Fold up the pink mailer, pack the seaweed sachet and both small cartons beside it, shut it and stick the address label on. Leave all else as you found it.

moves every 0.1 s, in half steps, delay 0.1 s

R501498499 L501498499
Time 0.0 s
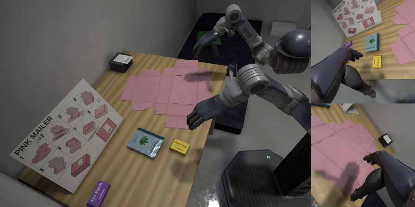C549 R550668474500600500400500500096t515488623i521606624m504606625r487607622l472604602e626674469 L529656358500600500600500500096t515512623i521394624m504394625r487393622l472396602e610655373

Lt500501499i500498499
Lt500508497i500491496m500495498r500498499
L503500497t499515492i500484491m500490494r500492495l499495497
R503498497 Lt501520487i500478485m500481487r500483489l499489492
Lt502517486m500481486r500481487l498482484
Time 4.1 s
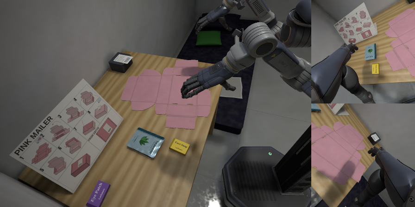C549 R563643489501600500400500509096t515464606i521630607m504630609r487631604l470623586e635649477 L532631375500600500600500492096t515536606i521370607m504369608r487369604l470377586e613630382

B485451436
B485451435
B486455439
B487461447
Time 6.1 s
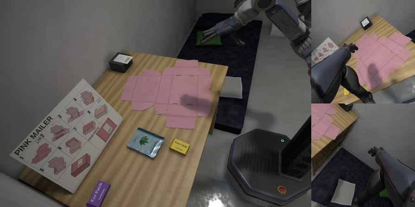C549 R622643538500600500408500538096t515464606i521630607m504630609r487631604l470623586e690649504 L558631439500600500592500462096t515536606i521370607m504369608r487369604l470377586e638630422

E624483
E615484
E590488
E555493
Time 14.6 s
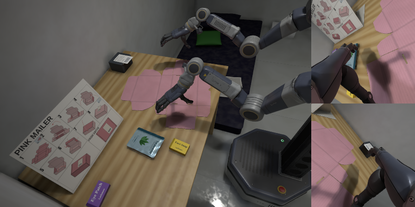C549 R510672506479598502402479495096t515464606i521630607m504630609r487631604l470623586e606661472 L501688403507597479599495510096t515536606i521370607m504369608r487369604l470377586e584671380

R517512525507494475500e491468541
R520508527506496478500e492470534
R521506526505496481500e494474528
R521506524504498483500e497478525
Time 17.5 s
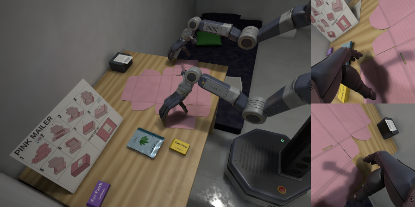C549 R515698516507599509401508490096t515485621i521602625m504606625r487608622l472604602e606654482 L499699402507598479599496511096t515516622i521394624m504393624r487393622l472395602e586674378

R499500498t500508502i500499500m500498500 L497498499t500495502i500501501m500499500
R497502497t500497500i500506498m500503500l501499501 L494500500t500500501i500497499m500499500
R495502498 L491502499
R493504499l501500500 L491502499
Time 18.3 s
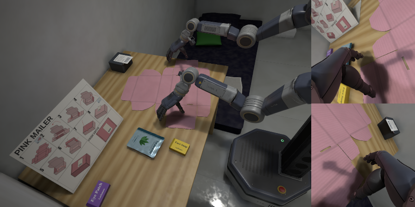C549 R513700516507599509401508490096t515488623i521606624m504606625r487607622l472604602e604652482 L496700403507598479599496511096t515512623i521398625m504394625r487393621l472395602e584672379

R504508498 L502510499
R504508498 L502510499
R502508499 L502510499
R501508497 L501510497
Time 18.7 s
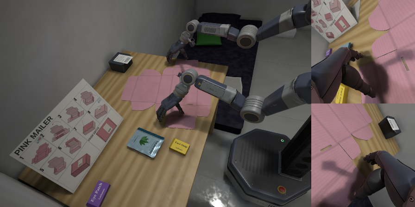C549 R513702516507599509401508490096t515488623i521606624m504606625r487607622l472604602e604652482 L496702403507598479599496511096t515512623i521398625m504394625r487393621l472395602e584672379

R501508497 L501510497
R504510498 L502508499
R504508498 L502508499
R504508498 L502510499
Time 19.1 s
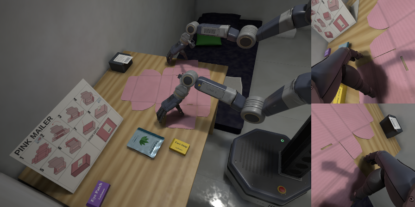C549 R513705516507599509401508490096t515488623i521606624m504606625r487607622l472604602e604652482 L495704403507598479599496511096t515512623i521398625m504394625r487393621l472395602e585673378

R502508499 L502510499
R501508497 L501510497
R501508497 L501510497
R504512498 L502510499
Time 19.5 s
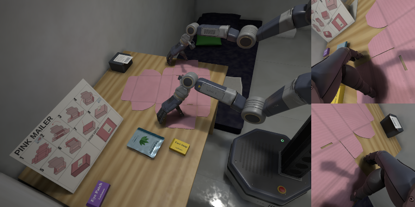C549 R512706516506599509401507490096t515488623i521606624m504605625r487607622l472604602e604652482 L495707403507598479599496511096t515512623i521398625m504394625r487393621l472395602e585673378

R504498498 L502498499i501495498
hold
Li501495498
Li501494498
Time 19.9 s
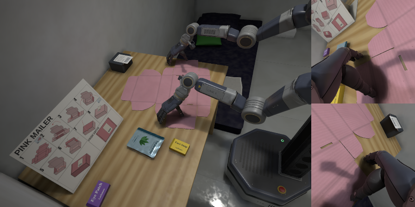C549 R512706516506599509401507490096t515488623i521606624m504606625r487607622l472604602e604652482 L495707403506598479599496511096t515512623i521397625m504394625r487393621l472395602e585673378

hold
Li501494498
R505500496 L503500501i500499499
R512502486 L509500505i499502501
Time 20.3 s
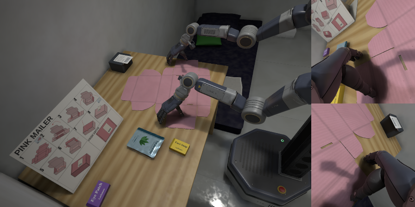C549 R513706516506599509401507490096t515488623i521606624m504606625r487607622l472604602e604652482 L496707403507598479599496511096t515512623i522391623m504394625r487393621l472395602e585673378

R517502478502498499500 L515500511500502500500
R519502477 L518500512
R519502479 L515500511i500502501
R518502482 L515500509499500498500
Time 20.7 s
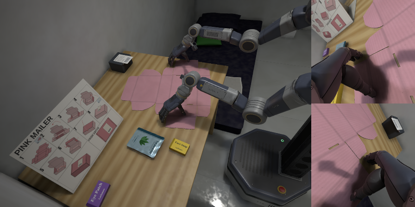C549 R516706512506599510401507490096t515488623i521606624m503608625r487607622l472604602e607658480 L498707405506598479599496510096t515512623i521393624m504394625r487393621l472395602e586674378

R521502483499502498500m501498500 L516500508
R536502483499508498500 L516500506
R551502483499512498500m501497500 L515500505502502499500
R558502483499514498500 L512500504502510499500
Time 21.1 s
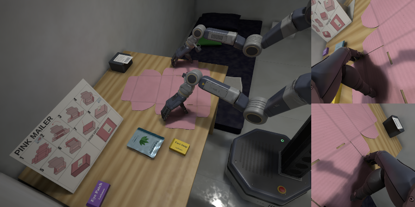C549 R522706509506599510400507494096t515488623i520607624m504607625r487607622l472604602e613664477 L501707407507597479599495510096t515512623i521394624m504393625r487393621l472395602e588674378

R558502484499516498500i501498501 L508500503500516500500i501502501
R557502485499516498500 L503500501500520500500
R557500485500516496500i501497501m500498501 L500500500499522498500
R557500485500516496500m500499501 L500500500499522498500
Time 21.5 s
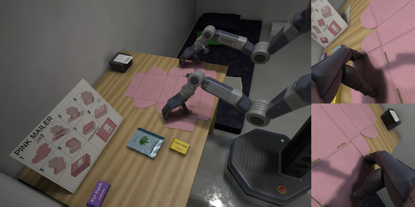C549 R534706505507599509400506506096t515488623i521607624m504606625r487607622l472604602e623673472 L502707408504597478600496497096t515512623i521395624m504394625r487393621l472395602e590676376

R550502486499514498500 L502500499500520500500
R531502491499508498500i500498501 L502500499500512500500i501500500
R512502497
hold
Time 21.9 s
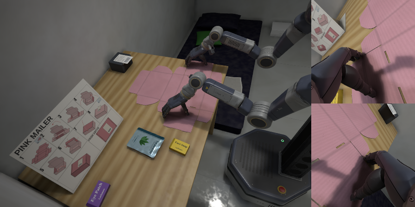C549 R542706503508599508401507514096t515488623i522606624m504606625r487607622l472604602e630678467 L502707408501597477599495486096t515512623i521395624m504394625r487393621l472395602e591677374

hold
Ri500498500 B499500500
B490500500
B474500500
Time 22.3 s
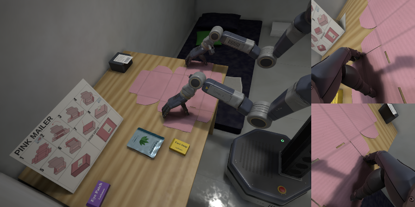C549 R542706503508599508401507514096t515488623i521605624m504607625r487607622l472604602e630678467 L502707408501597477599495486096t515512623i521394624m504393625r487393621l472395602e591677374

B460501500
Ri500497501 Lm500503501 B451501500
Ri500495502m500495501 Lm500503501 B449500500
Ri500494502 Li500502501 B454500500
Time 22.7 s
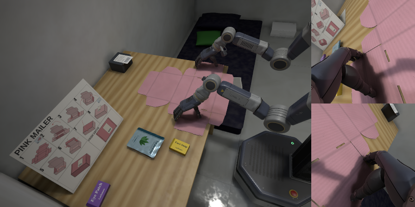C549 R560706495508599508401507514096t515488623i521604624m504606625r487607622l472604602e646678461 L520707400501597477599496486096t515512623i522394624m504393625r487393621l472395602e606677368

Ri500494501m500499500 Lm500501500 B466501500
Ri500495501m500501500 Li500501500m500499500 B482500500
Ri500496501m500502500
Ri499497501 Li499499500
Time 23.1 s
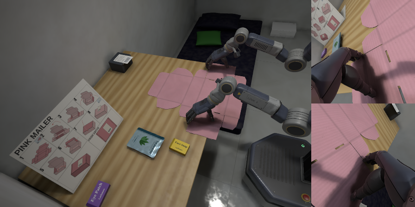C549 R572706490508599508401507514096t515488623i521599626m504605626r487607622l472604602e659678455 L532706395501597477599496486096t515512623i522396625m504394626r487393621l472395602e619677362

Ri499497501
Li500496499
Li501497499
Ri500499500
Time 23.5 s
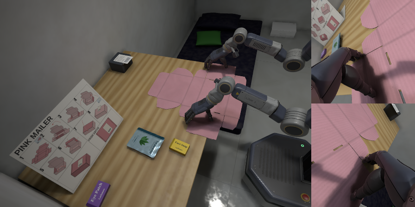C549 R571706491508599508401507513096t515488623i520597626m504607626r487607622l472604602e659678455 L531707396501597477599495486096t515512623i521394624m504393625r487393621l472395602e619677362

Lm500501500
Ri500499500
hold
Ri501498501
R502498499500500500500
Ri501499500m500499499
Rm500499500
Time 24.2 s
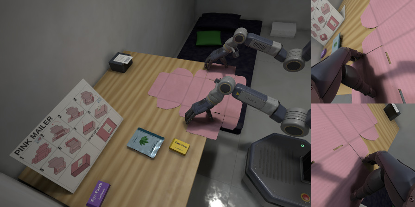C549 R571706491508599508401507514096t515488623i521596627m504607626r487607622l472604602e659678455 L531707396501597477599495486096t515512623i521394624m504393625r487393621l472395602e619677362

Ri500502499 Lm501501500
Ri500501500
Ri500499500
Ri500505499m500501500
Ri500507498
